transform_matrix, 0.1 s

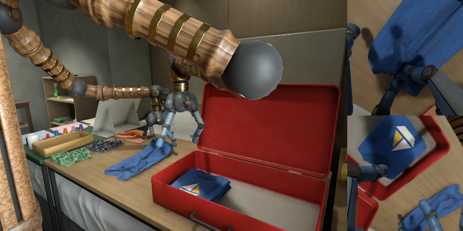R 462 -265 224, 0 0 -100, -9 100 0, 90, tips 0 -55 179, 146 0 158, 0 55 178, -146 0 157. L 688 86 68, 0 0 -100, -100 -6 0, 3, tips 0 8 179, 115 0 177, 0 -15 179, -116 0 177. Base. Camera -184 -768 502, 75 63 -23, 64 -77 -4
right matrix: -0.996 -0.086 0.000 0.462 -0.086 0.996 0.001 -0.265 0.000 0.001 -1.000 0.224; gripper: 0.090; thumb: 0.000 -0.055 0.179; index: 0.146 0.000 0.158; middle: 0.000 0.055 0.178; ring: -0.146 0.000 0.157
left matrix: 0.057 -0.998 0.004 0.688 -0.998 -0.057 -0.001 0.086 0.002 -0.004 -1.000 0.068; gripper: 0.003; thumb: 0.000 0.008 0.179; index: 0.115 0.000 0.177; middle: 0.000 -0.015 0.179; ring: -0.116 0.000 0.177
base: 0.000 0.000 0.000

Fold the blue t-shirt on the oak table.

right matrix: -0.996 -0.086 0.000 0.462 -0.086 0.996 0.000 -0.265 0.000 0.000 -1.000 0.224; index: 0.146 0.000 0.157; ring: -0.146 0.000 0.158
left matrix: 0.057 -0.998 0.001 0.687 -0.998 -0.057 -0.001 0.086 0.001 -0.001 -1.000 0.071; gripper: 0.000; thumb: 0.000 -0.013 0.165; index: 0.116 0.000 0.177; middle: 0.000 0.014 0.160
